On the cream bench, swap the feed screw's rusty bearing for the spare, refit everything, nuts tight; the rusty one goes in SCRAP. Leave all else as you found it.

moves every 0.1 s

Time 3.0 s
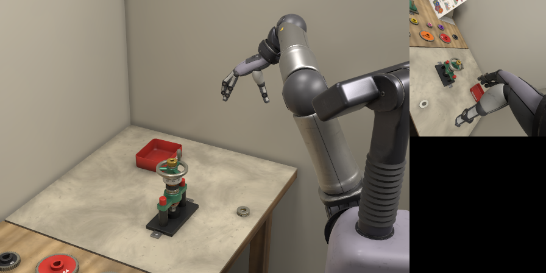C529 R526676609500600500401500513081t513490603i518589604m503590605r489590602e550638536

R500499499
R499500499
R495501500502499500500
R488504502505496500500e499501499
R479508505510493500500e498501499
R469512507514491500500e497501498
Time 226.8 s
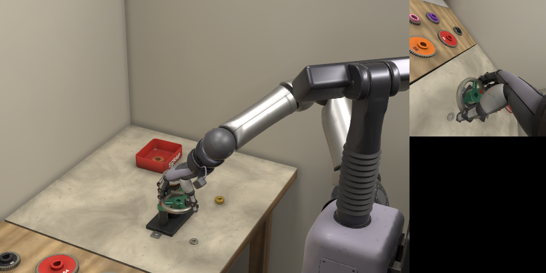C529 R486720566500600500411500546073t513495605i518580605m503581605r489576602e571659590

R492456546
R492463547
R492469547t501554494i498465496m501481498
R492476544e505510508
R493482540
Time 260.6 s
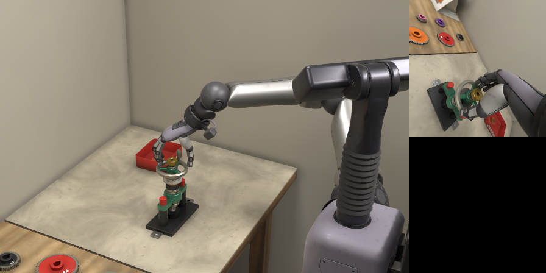C529 R483711592500600500401500512059t513503605i518574605m503575605r489575602e581669599

Ri500501500r500501500
hold
hold
R509499480
R518499467
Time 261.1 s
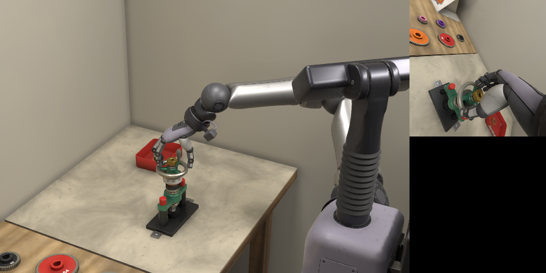C529 R484711589500600500401500512060t513503605i518575605m504576605r489576602e581669598

R524499483e521506504
R522499512e522515508
R513500539
R503500548r498491501
R490500527m498495500r498486501
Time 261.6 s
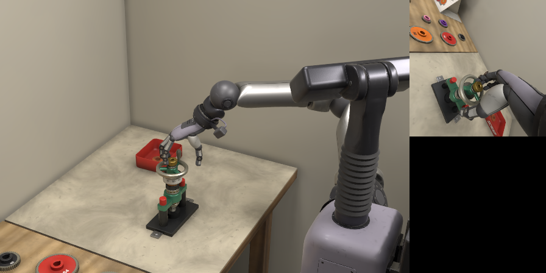C529 R488711595500600500401500510066t513503605i520582605m505581605r490577602e587673600

R481500494m497489500r499495500
R489500463i498492501m499496500r499500500
R503499451m499500500r500502500
R516499477i500499500e515503501
R520499512i500501500
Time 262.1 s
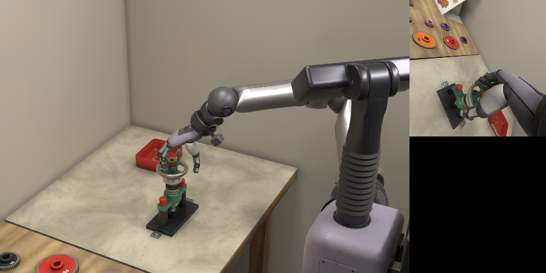C529 R488711586500600500401500511059t513503605i518574606m503575605r490581601e584668598

R513500540
R503500549r498491501
R490500527m498495500r497486502
R482500494m498490500r499495501
R489499463i498493500m500497500r499500500
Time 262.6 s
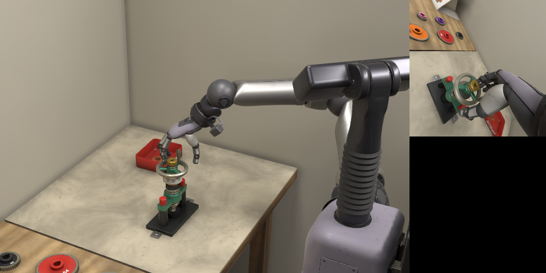C529 R486711594500600500401500512061t513503605i518577605m504575605r489574602e584671599

R503499452i499496500r500502500e500490495
R516499477i500499500m500501500e514503502
R520499512i500501500
R513499540
R504500548r499491501
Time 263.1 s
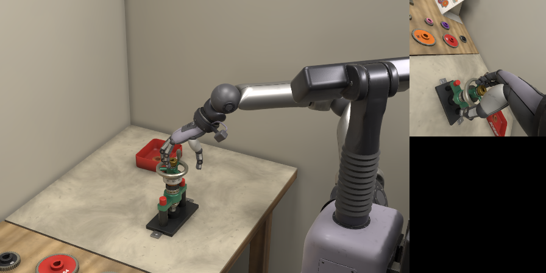C529 R489711591500600500401500510065t513503605i518576605m507584605r490583602e587671600

R490500527m498495500r498487501
R481500495m498489501r499495500
R488499463i498492501m499496500r499500500
R503499452m499499500e500490495
R516499477i500499500
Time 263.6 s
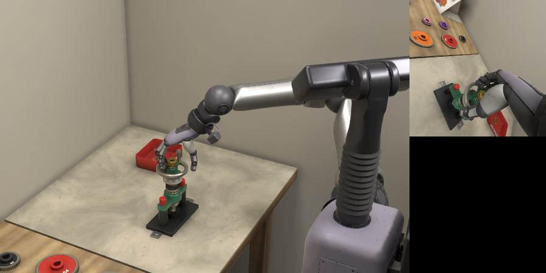C529 R486711586500600500401500512059t513503605i517574605m503575605r489577602e583668598

R521499513m500501500
R514499540
R504500548500501500500r498491501
R490501527i500501500m498495500r498487501
R481501496m497489500
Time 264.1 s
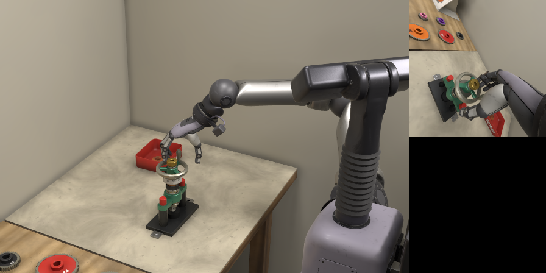C529 R487711596500600500401500511063t513503605i518580605m504577605r490575602e586672600

R489500464i498492501m499496500r500499500e484486492
R503499452m499500500r500502500e499490494
R516499477i500499500e514502501
R520499512e520512506
R513499540e515516508
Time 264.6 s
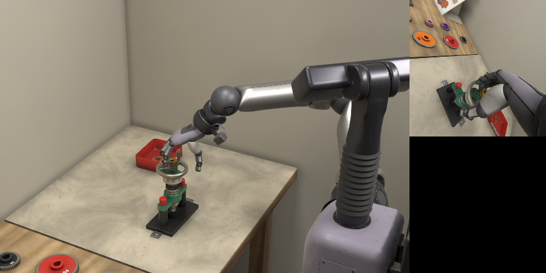C529 R489710588499600500401499511060t513503605i517575605m504577605r491583601e586669599

R504501548i500501500r498491501
R488503528r498490501
R480505497m496489500r499496501
R487506465i498497501m499496500r500500501
R501506454m500499500r500502500
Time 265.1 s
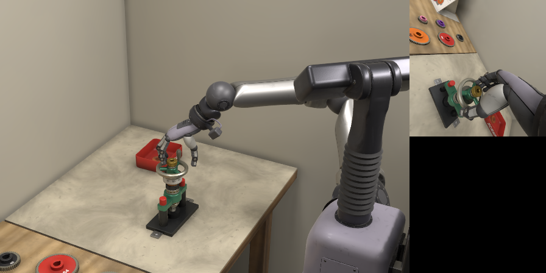C529 R485711590499600500401500512060t513503605i517575605m503575605r489575603e583669598

R515501477i500500501
R521498512i500501500m501501500e519513507
R514499539e514519510
R503500548i500500499m500501500r499490501
R488503528m497498500r498489501
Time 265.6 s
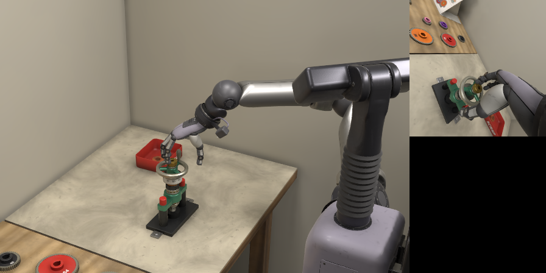C529 R489709594498600501401498510064t513503605i519578605m507581604r490577602e587672600

R477506503m495492501r499494501
R477506485m497496501r499500500
Rm498499500r500502500
Rm499501500
hold
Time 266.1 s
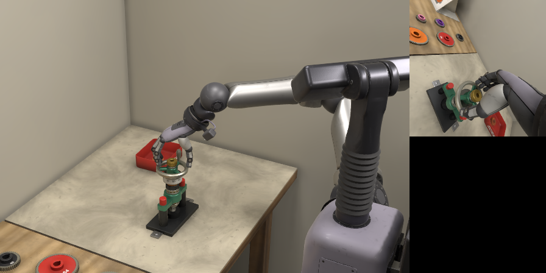C529 R483711592500600500401500512060t513503605i517575605m503575605r489576602e581668598

hold
hold
R508499480
R518499467
R524499482
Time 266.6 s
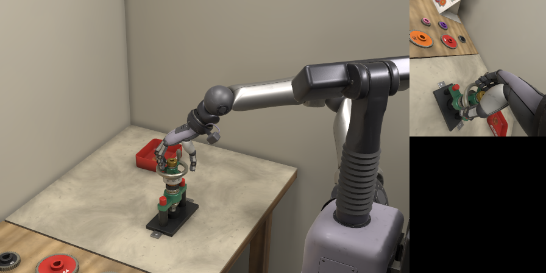C529 R486711586500600500401500512060t513503605i517575605m503576605r489577602e582667598

R522498512
R513499539e515519509
R503501548r498491501
R488503528r498490501
R478506501501502498500m495491500r499495501
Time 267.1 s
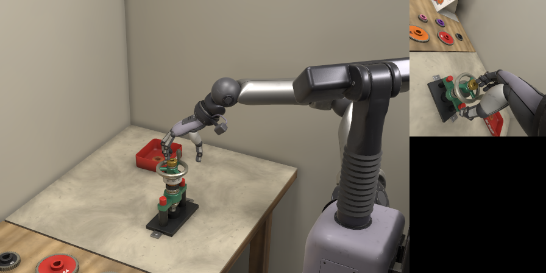C529 R488710596498600500401498511061t513503605i519576605m504577605r489575602e587671600

R477506484508501498500r500500501
R483506483515500498500m500499500r500502500
R492502490520499499500
R499499496522498499500
R501499498523498499500e494486490
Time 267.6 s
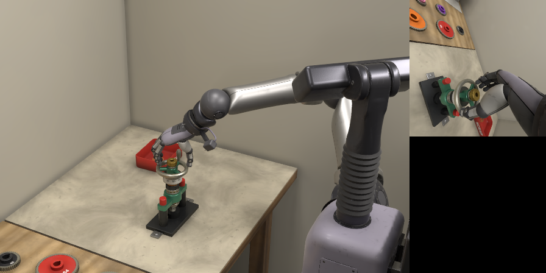C529 R483711593500597523400498510060t513503605i517575605m503575605r489576602e580664595

R500501499523498499500
R499501499524497499500
R499501499524497499500
R500501500523498499500
R500501500523498500500
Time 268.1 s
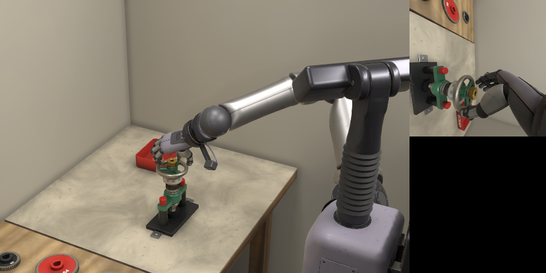C529 R483712594501584554400497506060t513503605i517575605m503575605r489576602e576658590

R500502500523498500500
R500502500523498499500
R500503501523498499500
R500503501523498499500e485494491
R500503501523497499500
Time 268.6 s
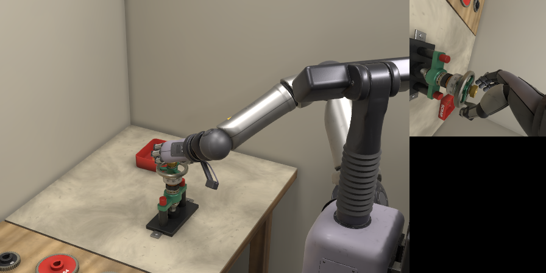C529 R483712595499562579400497502060t513503605i517575605m503575605r489576602e571653585

R500502501523497499500
R500502501524497499500
R500502501524498500500
R499503501523498500500
R499503501523498499500
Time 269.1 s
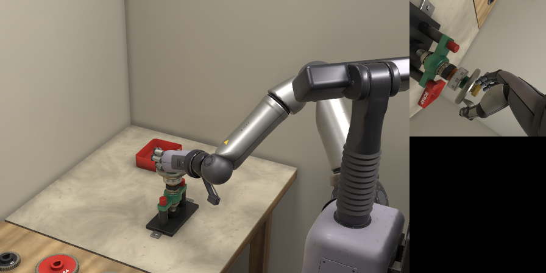C529 R483712597497532595400498497060t513503605i517575605m503575605r489576602e563652580

R499503501523498499500
R500502501522498499500
R500501500516498500500
hold
hold
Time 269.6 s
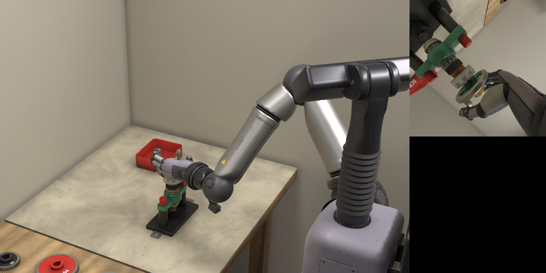C529 R482713598494509599400500494060t513503605i517575605m503575605r489576602e555652576

hold
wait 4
Rt500505500i500494500m500495500r500495500
hold
Ri500494500m500495500r500495500
Rt500504500i500494500m500495500r500495500
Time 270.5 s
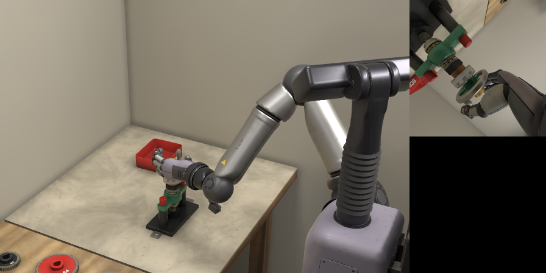C529 R482713598494509599400500494050t513507605i517569605m503570605r489571602e555652576

Rt500504500i500495500m500495500r500495500
Rt500504500i500495500m500495500r500495500
Rt499504500i500495500m500495500r500495500
Rt499504500i500495500m500495500r500495500
Rt500504500i500496500m500495500r500495500
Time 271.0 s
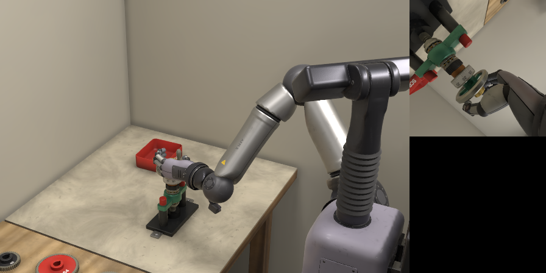C529 R482713598494509599400500494036t512513605i517561605m503563605r489563602e555652576

Rt500504500i500496500m500495500r500495500
Rt500504500i500496500m500495500r500495500
Rt500505500i500496500m500495500r500495500
Rt500505500i500496500m500495500r500495500
Rt500505500i500496500m500495500r500495500
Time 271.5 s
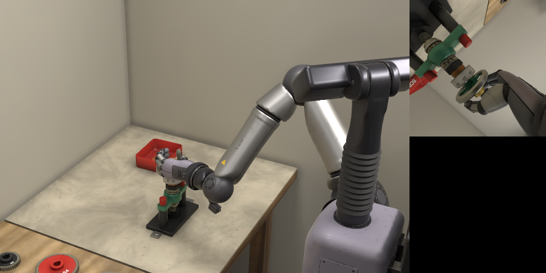C529 R482713598494509599400500494024t513519605i517556605m503555605r489556602e555652576

Rt500505500i500496500m500495500r500495500
Rt500505500i500496500m500495500r500495500
Rt500505500i500501500m500495500r500495500
Rt500505500m500495500r500495500
Rt500505500m500494500r500495500
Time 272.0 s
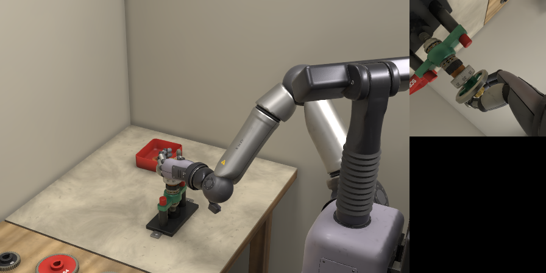C529 R482713598494509599400500494013t513526605i517555605m503548606r489549602e555652576

Rt500505500m500494500r500494500
Rt500505500m500495500r500494500
Rt500505500
Rt500505500
Rr500500499
Rt501515494i500492498m500495497r500501500
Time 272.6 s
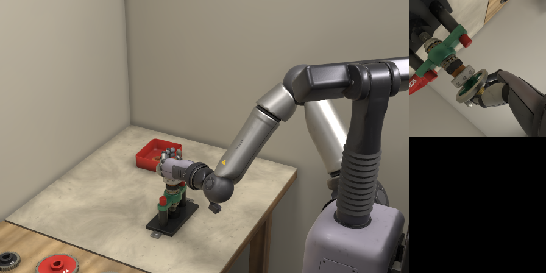C529 R483713598494509599400500494004t513532605i517556605m503542606r489542602e555652576

Rt503524488i500486496m501492496
R497499494t504529483i500483494m501491495
R494498485t504530481i499481492m501492495
R492498480t504532479i499479491m500492495
R492498480t505535474i499478489m500493495
